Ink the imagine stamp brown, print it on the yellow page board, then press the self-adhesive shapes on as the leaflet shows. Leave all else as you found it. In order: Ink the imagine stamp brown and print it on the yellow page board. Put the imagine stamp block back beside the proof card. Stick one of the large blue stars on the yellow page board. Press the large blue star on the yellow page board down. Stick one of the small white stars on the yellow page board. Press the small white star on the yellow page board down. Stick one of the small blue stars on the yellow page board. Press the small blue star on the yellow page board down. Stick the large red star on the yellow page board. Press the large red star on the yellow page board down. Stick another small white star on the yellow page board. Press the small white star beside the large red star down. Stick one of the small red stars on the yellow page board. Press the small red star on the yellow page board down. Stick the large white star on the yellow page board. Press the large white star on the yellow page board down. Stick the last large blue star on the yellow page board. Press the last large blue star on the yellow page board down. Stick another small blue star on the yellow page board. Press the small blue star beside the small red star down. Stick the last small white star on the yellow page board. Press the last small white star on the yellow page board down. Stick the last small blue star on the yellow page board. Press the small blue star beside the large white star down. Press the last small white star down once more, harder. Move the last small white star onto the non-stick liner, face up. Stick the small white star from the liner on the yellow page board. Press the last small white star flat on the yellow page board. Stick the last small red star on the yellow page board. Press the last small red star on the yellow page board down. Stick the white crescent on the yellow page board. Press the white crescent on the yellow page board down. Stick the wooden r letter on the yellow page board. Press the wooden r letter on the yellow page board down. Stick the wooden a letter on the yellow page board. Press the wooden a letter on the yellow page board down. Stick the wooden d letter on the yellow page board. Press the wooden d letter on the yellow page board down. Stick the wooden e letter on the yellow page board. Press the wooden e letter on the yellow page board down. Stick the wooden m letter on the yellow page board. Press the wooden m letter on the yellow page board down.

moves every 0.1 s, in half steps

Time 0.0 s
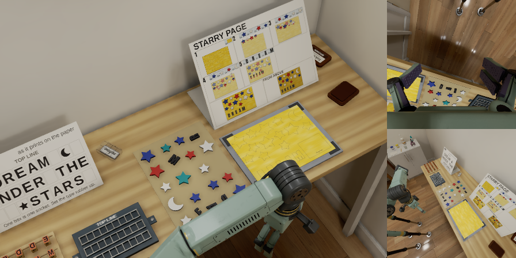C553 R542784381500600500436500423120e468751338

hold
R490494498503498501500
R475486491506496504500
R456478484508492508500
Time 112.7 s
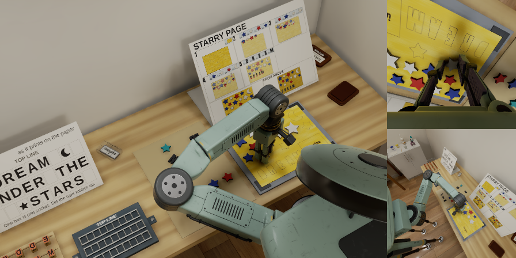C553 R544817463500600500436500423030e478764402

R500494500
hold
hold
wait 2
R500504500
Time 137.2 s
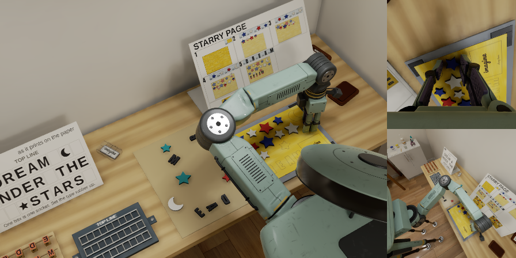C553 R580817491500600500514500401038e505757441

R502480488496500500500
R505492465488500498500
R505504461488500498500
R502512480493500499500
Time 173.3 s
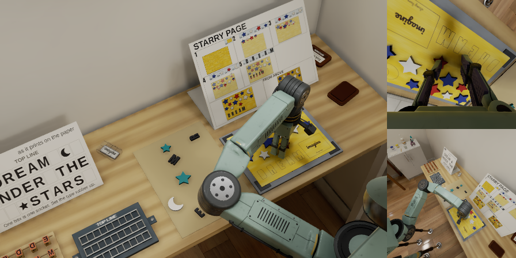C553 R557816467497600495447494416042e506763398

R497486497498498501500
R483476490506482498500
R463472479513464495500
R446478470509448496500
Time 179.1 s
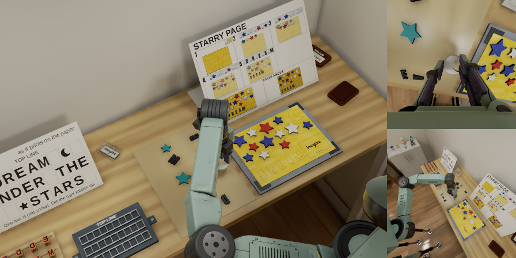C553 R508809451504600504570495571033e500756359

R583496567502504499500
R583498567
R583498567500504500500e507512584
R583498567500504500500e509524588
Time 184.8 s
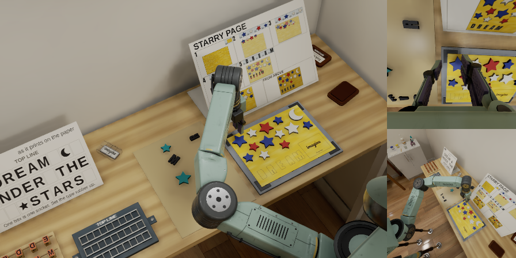C553 R515809478505600503585495552042e502761388

R403512491500506500500
R406512503501506502500
R418514517501504502500
R436514529
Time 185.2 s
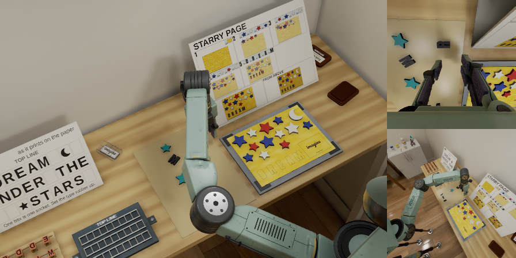C553 R495812478505600503587494549042e502764388

R459512530499502503500
R478508525
R491504515501500502500
hold
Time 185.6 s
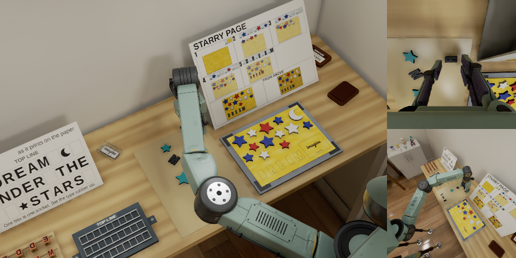C553 R489814484505600502588495548042e504766395

hold
hold
hold
R501510502
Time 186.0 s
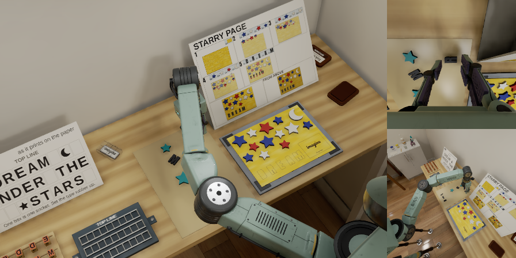C553 R489814484504600502588495548042e504766394

R501520502
R500524500
R500522500
R500516500
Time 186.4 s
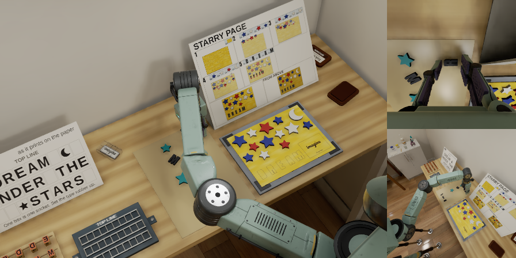C553 R489818484504600502587495548042e503768394

R500510500499500503500
hold
R500500500500500500500
hold
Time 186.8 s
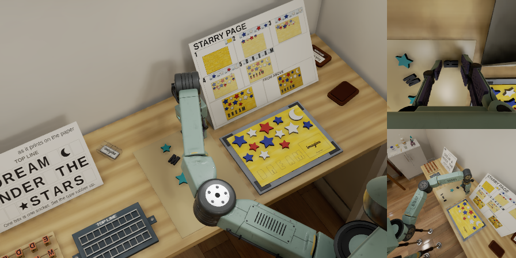C553 R489819484503600502588496548042e503768394

hold
R500500500500500500485
hold
hold
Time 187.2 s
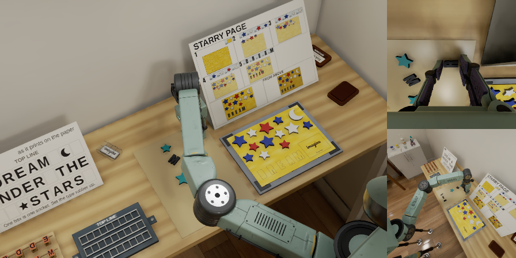C553 R489819484504600502587496548034e503768394

hold
hold
hold
R500498500500500500494
R500488500
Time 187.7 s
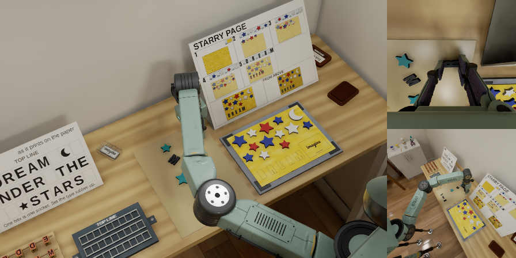C553 R489819484504600502587496548031e503768394

R504476498500502500500
R522468484500512500500
R541466470500526500500
R563468458500544500500
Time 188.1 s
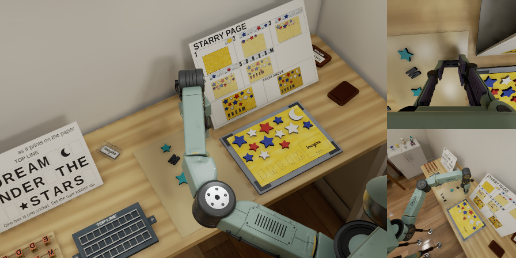C553 R494813480503600502592496539031e502765390

R578476452499558498500
R585484449499564498500
R584488452499564498500
R583492454497566499500
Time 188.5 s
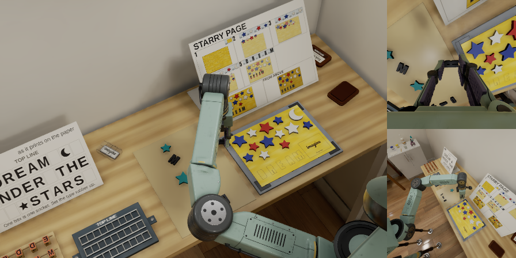C553 R511809470503600501600497495031e500763381

R585496454497568499500
R584500456497564497500
R584502456498564496500e494518492
R582506457499566498500e499502492
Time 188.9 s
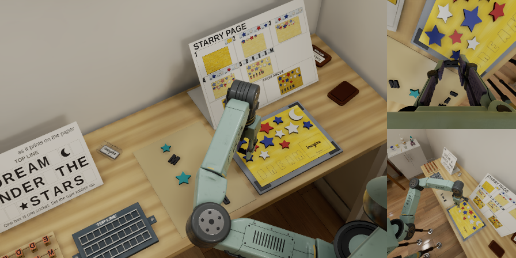C553 R529808460503600498585497448031e499764377

R579508460499564498500e503482492
R571512463497556499500e502490499
R560516468499548498500
R542520480499534498500
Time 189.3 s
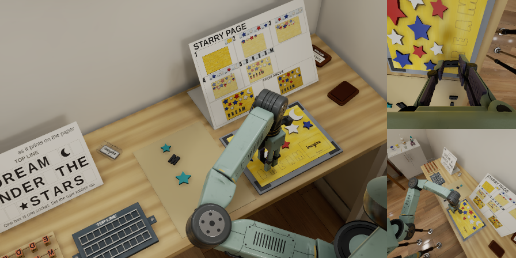C553 R544811452502600497556497417031e499763376

R526518489499520498500
R513512495499510498500
hold
hold
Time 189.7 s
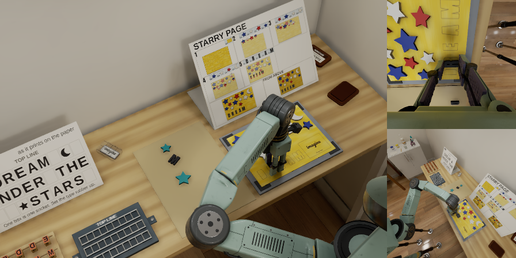C553 R548814450502600497547496412031e498765376

hold
R498506501500504500500
R499512503501508502500
R499514503
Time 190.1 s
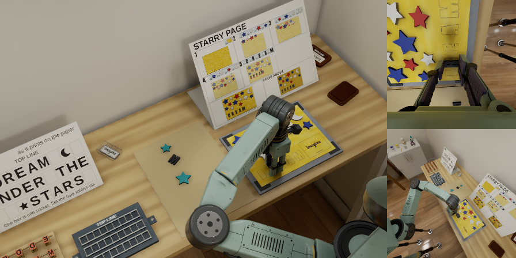C553 R548815450502600497544496410031e498766377

R499514503
R500512500
R500508500
R500504500
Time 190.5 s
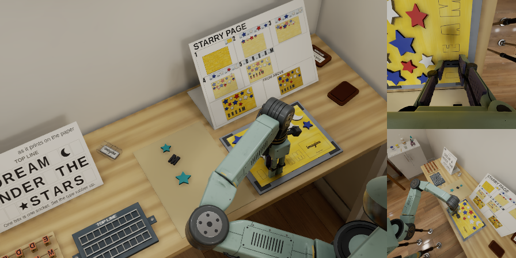C553 R547817450501600497544496410031e498767377

hold
hold
R500502500500500500510
R500502500500500500509
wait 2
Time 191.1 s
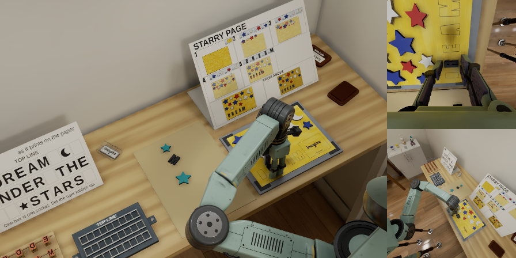C553 R547818450501600497544496410039e498767377

R500494500
R500482500
R506482489497500497500
R515492470489500494500
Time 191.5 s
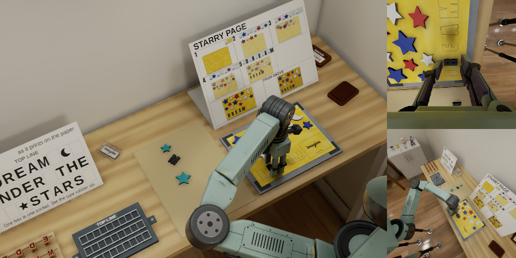C553 R548815449502600496544495410040e498766377

R515504468489500494500
R508512484
R502512495
hold
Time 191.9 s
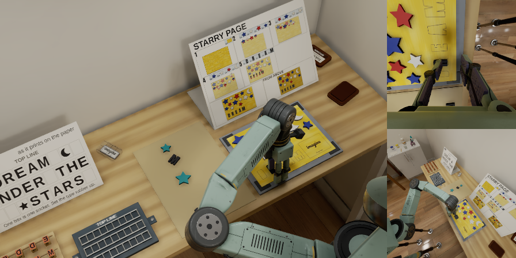C553 R550816445505600492544490411040e498766376

R500508500
hold
hold
R502498499
R498486496498500501500
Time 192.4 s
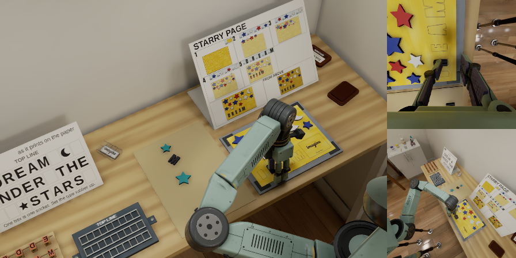C553 R550816445505600492544491411040e498766376

R481474491506498504500
R461466480511496506500
R441472468508494503500
R428482463503492501500e504474416
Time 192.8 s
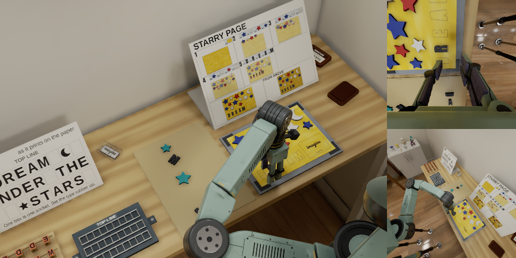C553 R542810441502600497547496412040e497764366

R420490460500490500500e507474414
R417494457498490501500
R418500459500492500500
R418504461500492500500
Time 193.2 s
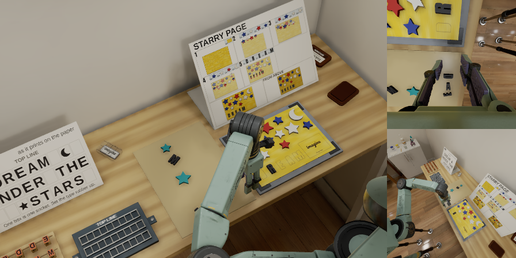C553 R524808432503600497553496415040e498763348

R418506459498490501500e513494438
R420510460498490501500e519478442
R431514464499492503500e515490453
R442516470501494502500
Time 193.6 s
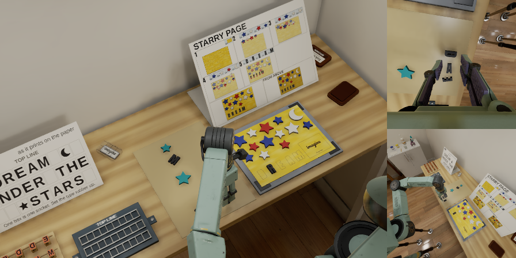C553 R507810424503600497558496419040e501762336

R461518480501496502500
R476516489
R490510498498498501500
R497504499
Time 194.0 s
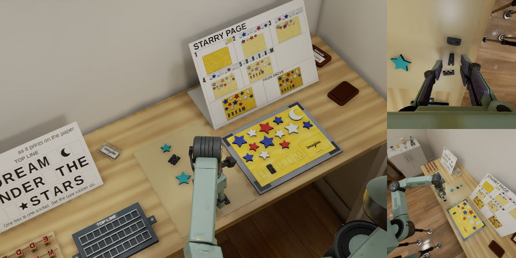C553 R501814421502600497560496420040e501764333

R502500499500500500500
hold
hold
hold
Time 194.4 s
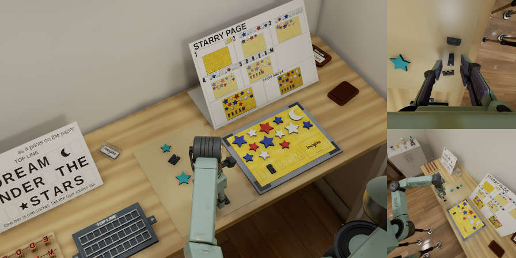C553 R501814421502600497560496420040e501764333

R500506500501500502484
R500510500
R500512500
R500514500
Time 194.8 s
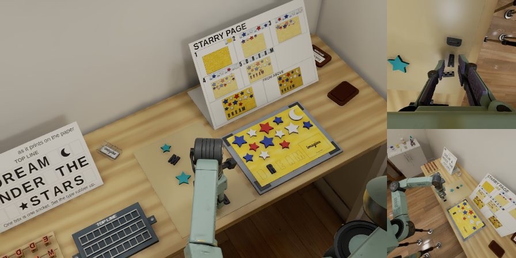C553 R502816421502600497560497420026e501765333

R500518500
R500520500
R500516500
R500510500
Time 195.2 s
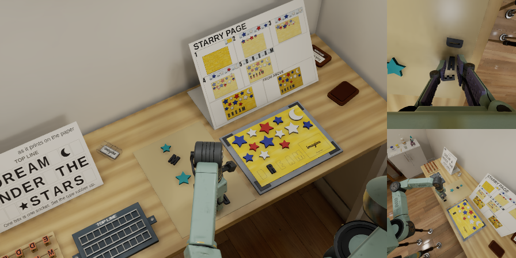C553 R501819421502600497560497420024e501767332

hold
hold
hold
R500500500500500500487
hold
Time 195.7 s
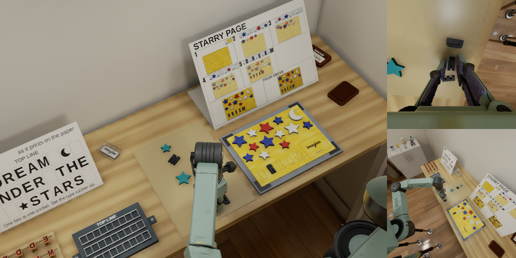C553 R502820421502600497560497420021e501767332

hold
hold
hold
hold
R500494500500500500495
